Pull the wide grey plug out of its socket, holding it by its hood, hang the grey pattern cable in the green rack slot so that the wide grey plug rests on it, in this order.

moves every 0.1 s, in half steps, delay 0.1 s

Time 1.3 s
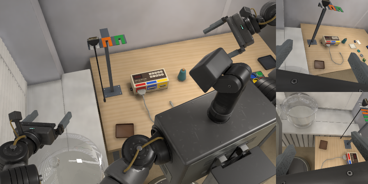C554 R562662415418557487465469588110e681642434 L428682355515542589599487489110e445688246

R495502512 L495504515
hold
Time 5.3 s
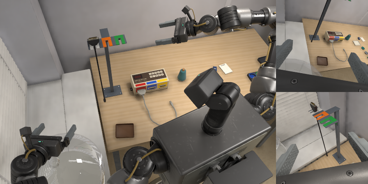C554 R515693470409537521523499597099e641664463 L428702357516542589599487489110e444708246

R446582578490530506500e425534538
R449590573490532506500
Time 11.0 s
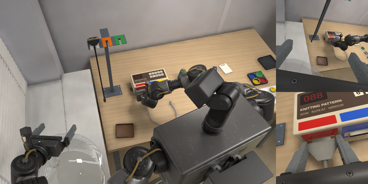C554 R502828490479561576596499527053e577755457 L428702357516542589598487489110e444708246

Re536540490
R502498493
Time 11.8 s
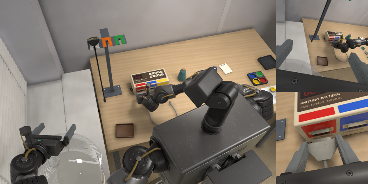C554 R504827482479561576596500527053e583762455 L428702357516542589598487489110e444708246

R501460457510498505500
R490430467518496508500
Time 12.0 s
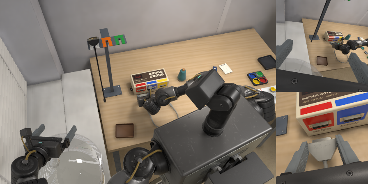C554 R504824478478559578596500527053e584762456 L428702357516542589598487489110e444708246

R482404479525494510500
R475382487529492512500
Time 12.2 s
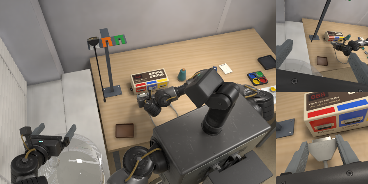C554 R503816476474552582596502529053e583758458 L427702358516542589598487489110e444708247

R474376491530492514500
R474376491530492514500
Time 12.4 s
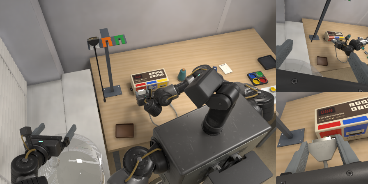C554 R500803475470542585595503532053e580752461 L428702357516542589598487489110e444708246

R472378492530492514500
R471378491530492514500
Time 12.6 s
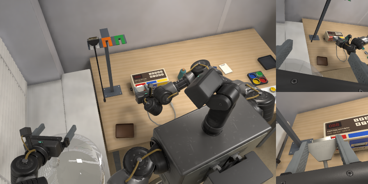C554 R497792474465532588593504535053e577745463 L428702357516542589598487489110e444708246

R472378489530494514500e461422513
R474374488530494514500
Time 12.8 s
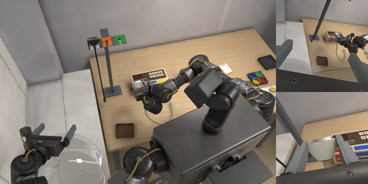C554 R495780473462521590592505538053e573738464 L428702357516542589598487489110e444708246

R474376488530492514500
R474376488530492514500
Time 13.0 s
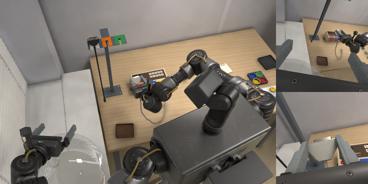C554 R492768471459511590591505541053e570730465 L428702357516542589598487489110e444708246

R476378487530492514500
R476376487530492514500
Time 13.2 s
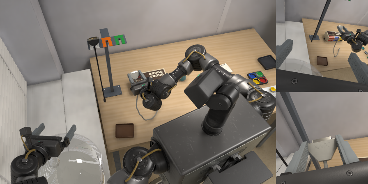C554 R490756470456500590590505544053e567722465 L428702357516542589598487489110e444708246

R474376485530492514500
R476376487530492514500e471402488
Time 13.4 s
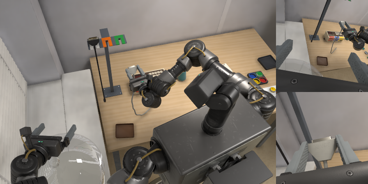C554 R487744469454489588588505547053e564714464 L428702357516542589598487489110e444708246

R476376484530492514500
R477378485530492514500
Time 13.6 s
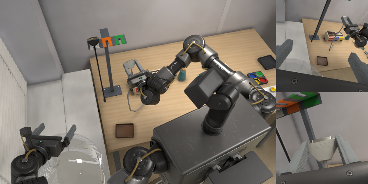C554 R485732467452478585587504550053e562704463 L428702357516542589598487489110e444708246

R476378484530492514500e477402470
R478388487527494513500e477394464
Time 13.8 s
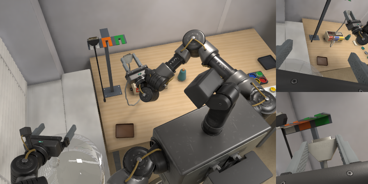C554 R482721466451467581585503552053e560696460 L428702357516542589598487489110e444708246

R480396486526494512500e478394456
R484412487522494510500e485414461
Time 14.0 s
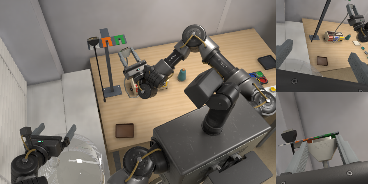C554 R480710465451458577584502554053e557685456 L428702357516542589598487489110e444708246

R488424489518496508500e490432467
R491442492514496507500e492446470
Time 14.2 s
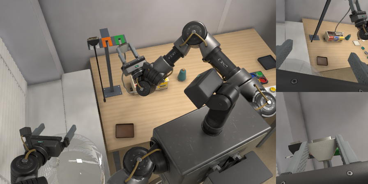C554 R479702463451452573583501556053e556678453 L427702357516542589598487489110e444708246

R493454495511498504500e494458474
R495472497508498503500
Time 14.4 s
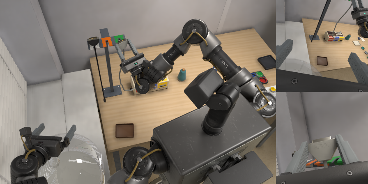C554 R478698463451448570582500557053e556674450 L428702357516542589598487489110e444708246

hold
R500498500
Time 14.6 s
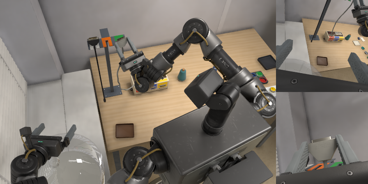C554 R478696462452447569582500557053e555672449 L428702357516542589598487489110e444708246

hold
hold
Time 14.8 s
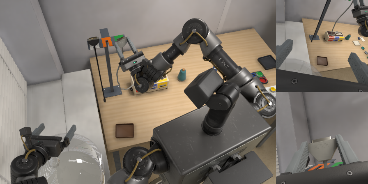C554 R478696463452447569582500557053e555672449 L427702357516542589598487489110e444708246

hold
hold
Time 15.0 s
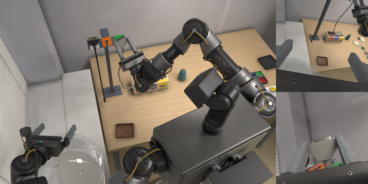C554 R478696463452447569582500557053e555672449 L428702357516542589598487489110e444708246

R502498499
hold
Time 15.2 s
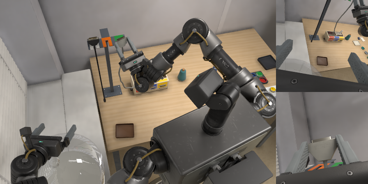C554 R478696462452447569582500557053e555672449 L428702357516542589598487489110e444708246

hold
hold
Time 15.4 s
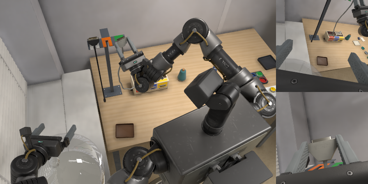C554 R478696462452447569582500557053e555672449 L427702357516542589598487489110e444708246

hold
hold
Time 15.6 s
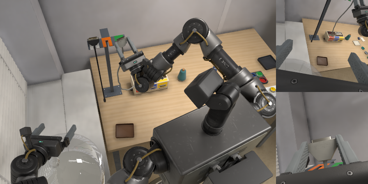C554 R478696462452447569582500557053e555672449 L428702357516542589598487489110e444708246

hold
hold
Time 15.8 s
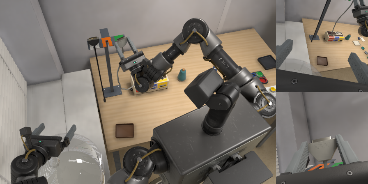C554 R478696462452447569582500557053e555672449 L428702357516542589598487489110e444708246

hold
hold
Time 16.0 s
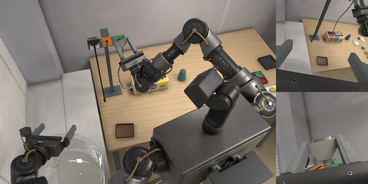C554 R478696462452447569582500557053e555672449 L428702357516542589598487489110e444708246

hold
hold
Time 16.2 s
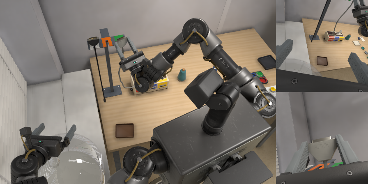C554 R478696462452447569582500557053e555672449 L428702357516542589598487489110e444708246

hold
hold
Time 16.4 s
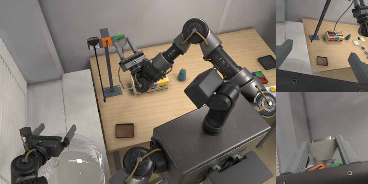C554 R478696462452447569582500557053e555672449 L428702357516542589598487489110e444708246

hold
hold
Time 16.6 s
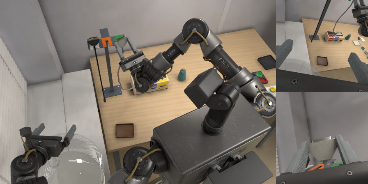C554 R478696462452447569582500557053e555672449 L428702357516542589598487489110e444708246

hold
hold
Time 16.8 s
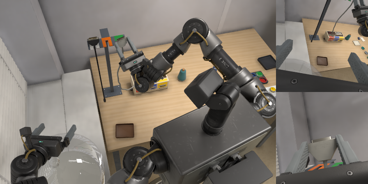C554 R478696462452447569582500557053e555672449 L428702357516542589598487489110e444708246

hold
hold
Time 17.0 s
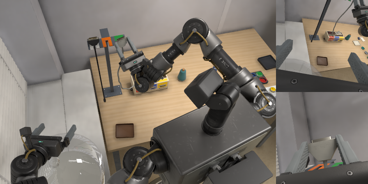C554 R478696462452447569582500557053e555672449 L428702357516542589598487489110e444708246

hold
hold
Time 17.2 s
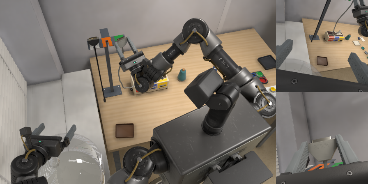C554 R478696462452447569582500557053e555672449 L428702357516542589598487489110e444708246

hold
hold
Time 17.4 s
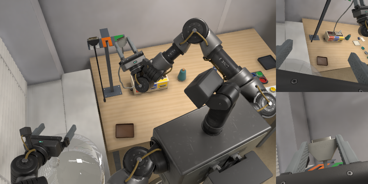C554 R478696462452447569582500557053e555672449 L428702357516542589598487489110e444708246

hold
hold
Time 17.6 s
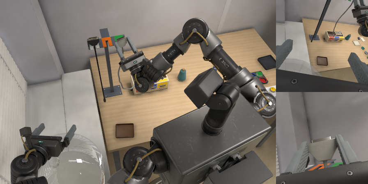C554 R478696462452447569582500557053e555672449 L428702357516542589598487489110e444708246

hold
hold
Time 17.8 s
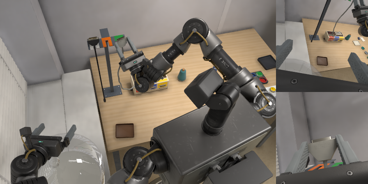C554 R478696462452447569582500557053e555672449 L428702357516542589598487489110e444708246

hold
hold
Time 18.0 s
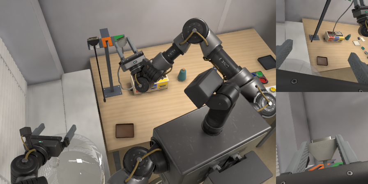C554 R478696462452447569582500557053e555672449 L428702357516542589598487489110e444708246

hold
hold
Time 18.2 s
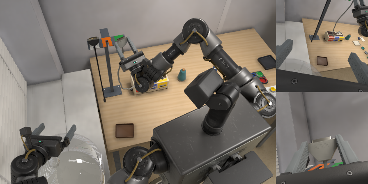C554 R478696462452447569582500557053e555672449 L428702357516542589598487489110e444708246

hold
hold
hold
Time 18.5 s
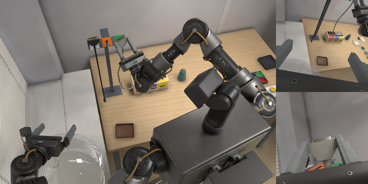C554 R478696462452447569582500557053e555672449 L428702357516542589598487489110e444708246

Re498492494
Re494486487
R500502503
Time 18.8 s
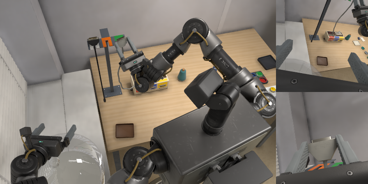C554 R478696463452447569582500557053e555671448 L428702357516542589598487489110e444708246

R499512514
R498520528e492504494
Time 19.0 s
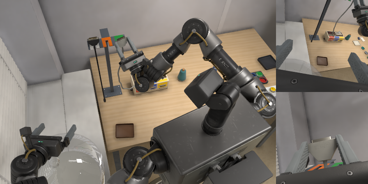C554 R478696463452446569582500557053e554671447 L428702357516542589598487489110e444708246

R496524538501500502500e487502488
R494520539
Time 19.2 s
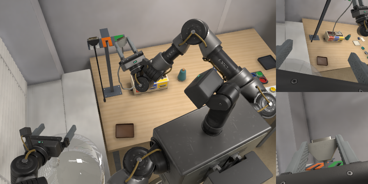C554 R477698466452446569582500557053e553671446 L428702357516542589598487489110e444708246

R492514536
R493508535500500500500
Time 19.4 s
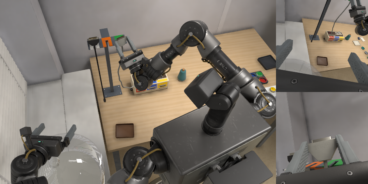C554 R477700470452446569582500557053e552672446 L427702357516542589598487489110e444708246

R495504534e506512513
R495502534e507512515
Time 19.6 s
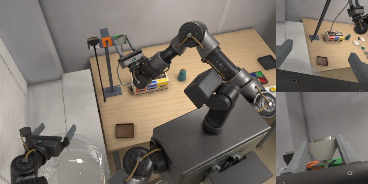C554 R476701473452445569582500557053e553673447 L427702357516542589598487489110e444708246

R493502532e505512512
R494504526e501508504
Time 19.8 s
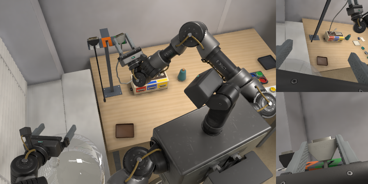C554 R475701476452445569582500557053e553674448 L428702357516542589598487489110e444708246

R494508518e500508503
R498508510
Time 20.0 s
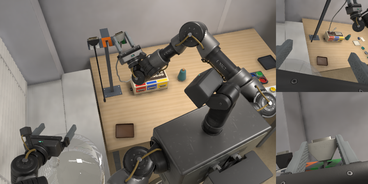C554 R474702479452446569582500557053e553675448 L428702357516542589598487489110e444708246

R500506503
R501502502
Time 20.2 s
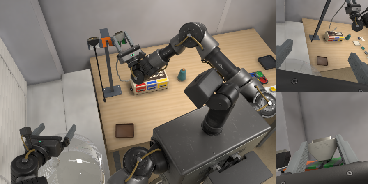C554 R474703480452446569582500557053e553676448 L427702357516542589598487489110e444708246

hold
hold
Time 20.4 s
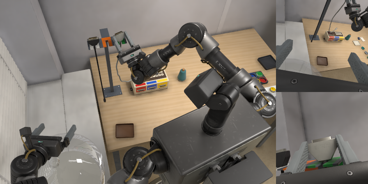C554 R474703480452445569582500557053e553676448 L428702357516542589598487489110e444708246

hold
hold
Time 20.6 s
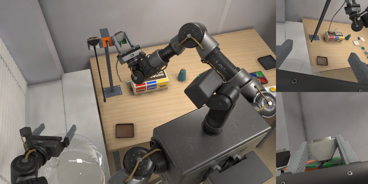C554 R474703480452446569582500557053e553676448 L428702357516542589598487489110e444708246

hold
hold
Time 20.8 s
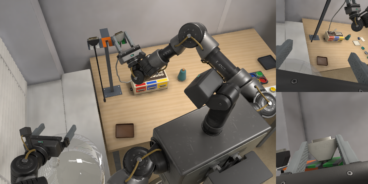C554 R474703480452446569582500557053e553676448 L428702357516542589598487489110e444708246

hold
R500500500500500500533
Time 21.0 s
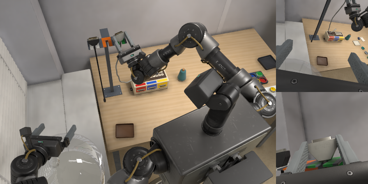C554 R474703480452446569582500557053e553676448 L428702357516542589598487489110e444708246

hold
hold
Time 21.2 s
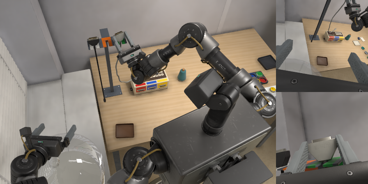C554 R474703480452445569582500557053e553676448 L428702357516542589598487489110e444708246

hold
hold
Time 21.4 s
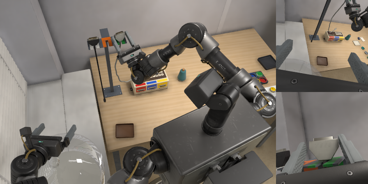C554 R474703480452446569582500557077e553676448 L428702357516542589598487489110e444708246

hold
hold
